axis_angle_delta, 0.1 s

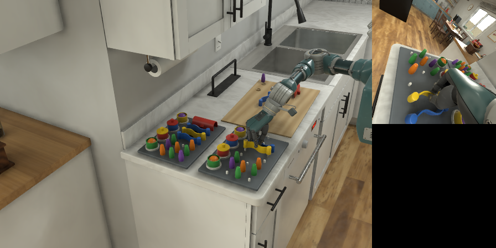R 459 112 62, 2 3 -100, 55 84 4, 0, tips 15 37 125, 17 51 125, 7 44 65, -10 42 58, -22 41 52. Base. Camera -31 1332 955, 48 -71 -52, -84 -53 -5

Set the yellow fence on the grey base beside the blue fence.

position: 0.1 0.1 -1.0; rotation: -0.66 0.75 -0.02 0.9; gripper: 0.0; thumb: 0.2 0.9 -0.2; index: 0.0 -0.2 -0.1; middle: 0.0 0.0 0.0; ring: 0.0 0.0 0.0; little: 0.0 0.0 0.0
base: 0.0 0.0 0.0
